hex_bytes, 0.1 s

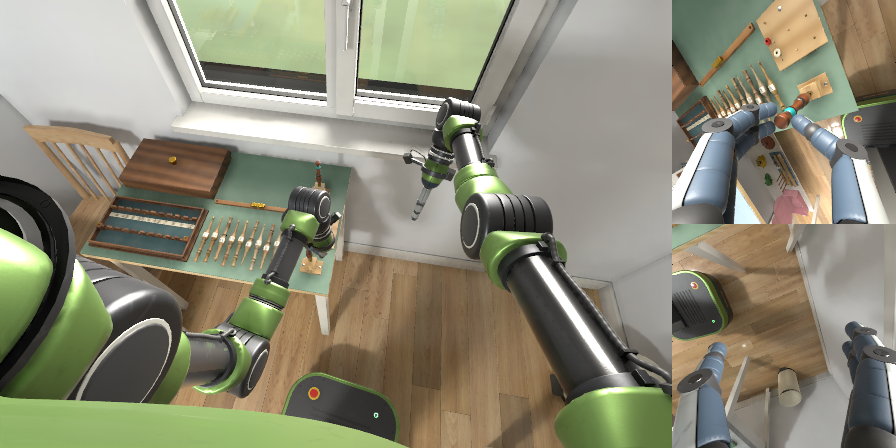R 244 747 533, 2 100 9, 43 -9 90, 126, tips 0 -75 146, 12 74 147, -12 74 147. L -81 847 431, -30 91 30, 65 42 -63, 16, tips 0 17 145, 12 -16 147, -12 -16 146. Camera 1034, 0 86 50, 100 0 0

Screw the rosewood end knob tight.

8008008008008008000008008008008008008008008008008087FD8067FA6D6576DF8800800800800800800800800800
